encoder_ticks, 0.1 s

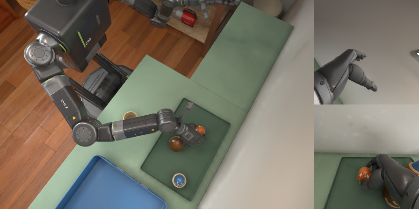R joints 71 29 -63 75 42 -56 79, 695 -122 56, 20 49 -85, 92 -39 0, 25, tips 15 18 124, 16 71 125, 6 44 69, -10 40 61, -21 40 55. L joints 42 21 -8 130 -2 -58 105, 544 211 409, 79 -59 17, -53 -80 -28, 96, tips 15 12 123, 21 -106 124, 4 -106 125, -13 -107 122, -28 -104 102. Torso joints 239. Base. Camera 620 -380 986, -16 28 -95, 87 49 0
2853,2379,1330,2905,2524,1412,2949,25,15,18,124,16,71,125,6,44,69,-10,40,61,-21,40,55,2528,2286,1961,3527,2030,1388,3246,96,15,12,123,21,-106,124,4,-106,125,-13,-107,122,-28,-104,102,239,0,0,2048

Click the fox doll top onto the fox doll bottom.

2893,2393,1339,2917,2561,1372,2934,10,17,44,117,19,46,117,6,44,66,-10,40,58,-21,41,53,2526,2286,1961,3527,2030,1390,3246,96,15,12,123,21,-106,124,4,-106,125,-13,-107,122,-28,-104,102,240,0,0,2048
